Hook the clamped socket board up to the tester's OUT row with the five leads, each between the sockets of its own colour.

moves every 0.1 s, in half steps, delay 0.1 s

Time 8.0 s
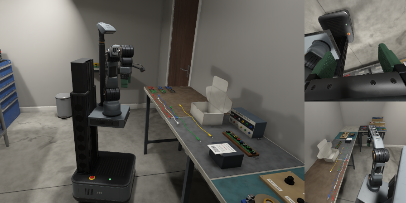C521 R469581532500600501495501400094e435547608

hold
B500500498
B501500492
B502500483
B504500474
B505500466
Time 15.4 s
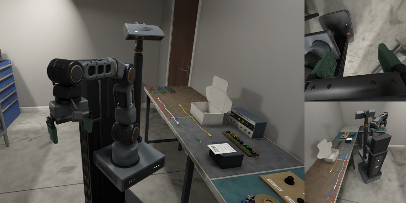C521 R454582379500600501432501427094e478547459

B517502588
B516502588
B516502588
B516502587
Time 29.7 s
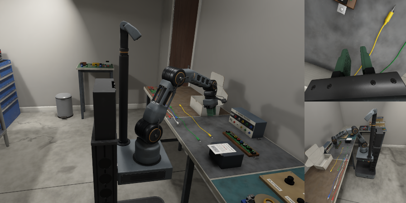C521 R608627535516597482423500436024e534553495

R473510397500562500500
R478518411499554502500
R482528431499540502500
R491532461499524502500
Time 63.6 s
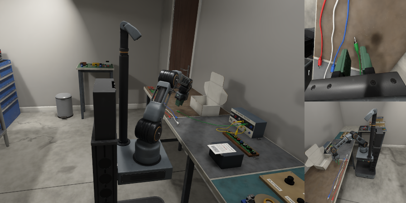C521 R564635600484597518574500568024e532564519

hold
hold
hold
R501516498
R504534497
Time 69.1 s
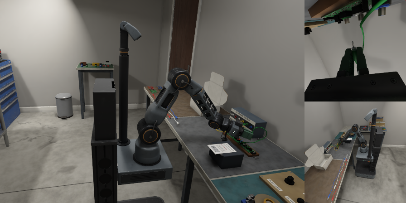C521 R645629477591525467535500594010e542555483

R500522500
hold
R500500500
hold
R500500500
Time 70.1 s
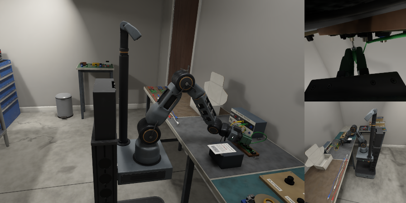C521 R646635477591524466535500594010e547557484

R500508500
R500508500
hold
hold
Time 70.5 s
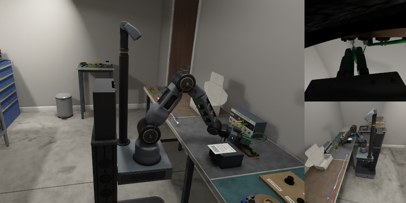C521 R645636477591524466535500594010e547558484

R500510500
R500516500
R502520501
R502520501
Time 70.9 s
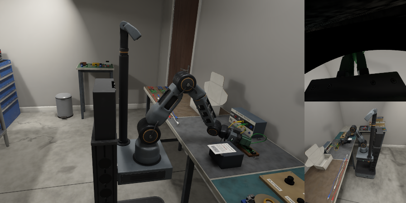C521 R645637477591523466535500594010e549558484

R502524501
R502524501
hold
hold
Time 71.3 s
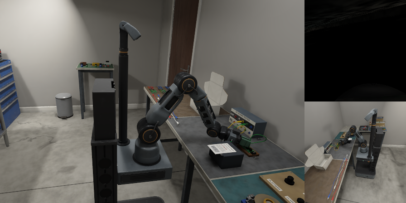C521 R645638477592521466535500594010e550559484

hold
R500510500
R500500500502498508510
R500498500502498505508
hold
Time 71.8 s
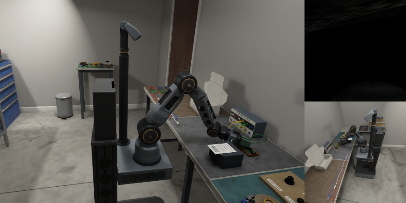C521 R645638477591523466534500594010e549559484

hold
hold
hold
R497498501
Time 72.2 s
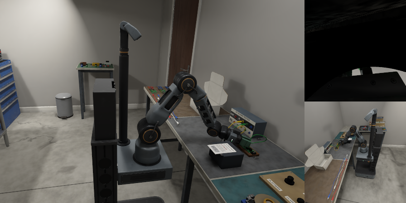C521 R645638477591524467534500594018e549558484

R484490505
R468478512
R459458517
R455444517500502500500
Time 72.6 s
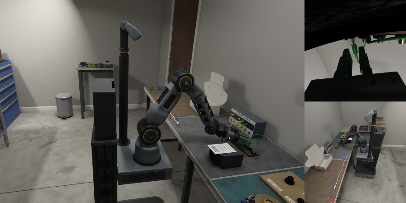C521 R640633479591524467534500594018e542555484

R437438521503512504500
R418444526504524509500
R402458534507536513500
R394474536510544515500
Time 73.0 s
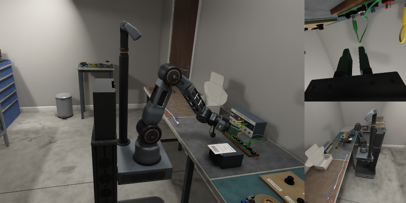C521 R624622484584529454548500588018e525549483

R390484541514552517500
R390488545516560520500
R396494551521570520500
R403498559524576519500
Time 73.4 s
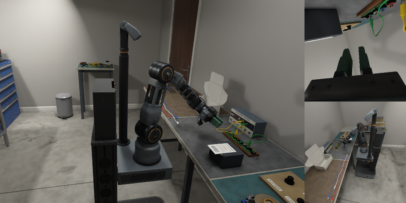C521 R602618493555544429579499561018e519548485

R411500564527578517500
R420502564529578513500
R429504564530578507500
R434506567532580504500
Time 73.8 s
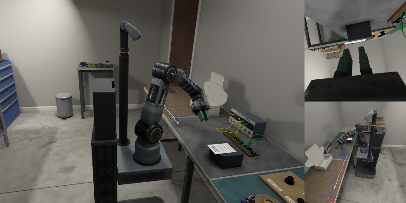C521 R584618506509563423599499511018e524550492

R438506569531580501500
R440504570530580496500
R442504571528580490500
R442504573527580487500
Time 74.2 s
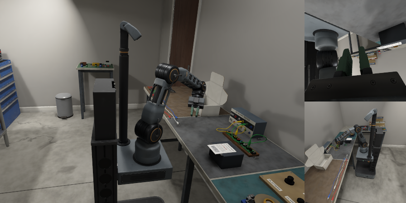C521 R572619521473578443590499456018e527551494

R448504572526580485500
R454504573524580481500
R460506570519580476500
R470508568516580475500
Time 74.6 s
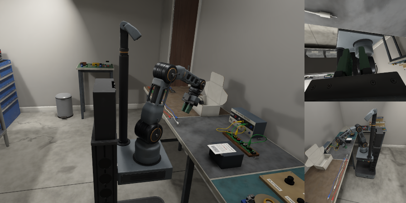C521 R562620535463589476553499415018e523549491

R478510566512580473500
R485510562509580471500
R491512559504580471500
R497512557502578471500
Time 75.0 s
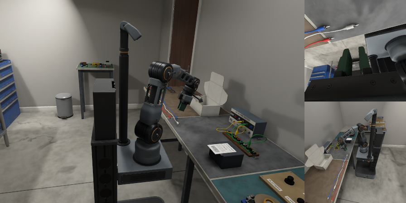C521 R558622548476597499499499400018e517548487

R500514555497578471500
R501514553493578471500
R501514548487578473500
R501514548484580475500
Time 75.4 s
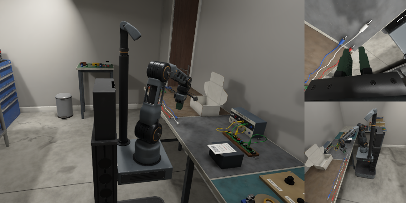C521 R558625559497600501447499415018e516548490

R500512547480580478500
R499514545478576481500
R499520540478568486500
R498528533481558490500
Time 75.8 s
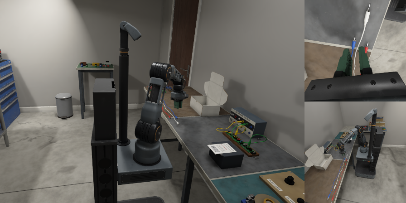C521 R558628568507598484411499454018e520552503

R499534520488538493500
R498534508
R498522499500504500500
R500508500
